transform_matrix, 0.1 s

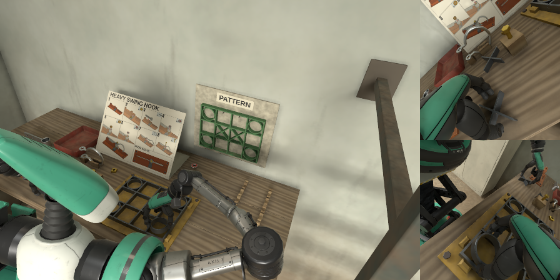R 363 -143 53, -16 -6 -99, -11 99 -4, 56, tips 15 11 124, 24 81 125, 6 82 125, -10 43 56, -22 42 51. L 404 362 29, -1 0 -100, -98 19 1, 56, tips 15 -11 124, 23 -83 126, 6 -82 125, -10 -40 66, -22 -39 59. Base. Camera -197 -429 851, 80 18 -57, 26 -96 6
right matrix: -0.981 -0.105 -0.161 0.363 -0.097 0.993 -0.061 -0.143 0.166 -0.044 -0.985 0.053; gripper: 0.056; thumb: 0.015 0.011 0.124; index: 0.024 0.081 0.125; middle: 0.006 0.082 0.125; ring: -0.010 0.043 0.056; little: -0.022 0.042 0.051
left matrix: -0.190 -0.982 -0.007 0.404 -0.982 0.190 0.002 0.362 0.000 0.007 -1.000 0.029; gripper: 0.056; thumb: 0.015 -0.011 0.124; index: 0.023 -0.083 0.126; middle: 0.006 -0.082 0.125; ring: -0.010 -0.040 0.066; little: -0.022 -0.039 0.059
base: 0.000 0.000 0.000

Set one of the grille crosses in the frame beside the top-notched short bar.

right matrix: -0.981 -0.106 -0.160 0.364 -0.098 0.994 -0.055 -0.140 0.165 -0.039 -0.986 0.051; gripper: 0.041; thumb: 0.017 0.040 0.119; index: 0.023 0.067 0.124; middle: 0.006 0.068 0.122
left matrix: -0.190 -0.982 -0.005 0.405 -0.982 0.190 0.002 0.362 -0.001 0.005 -1.000 0.023; gripper: 0.049; thumb: 0.015 -0.015 0.124; index: 0.023 -0.079 0.125; middle: 0.006 -0.077 0.125; ring: -0.010 -0.040 0.065; little: -0.021 -0.039 0.059
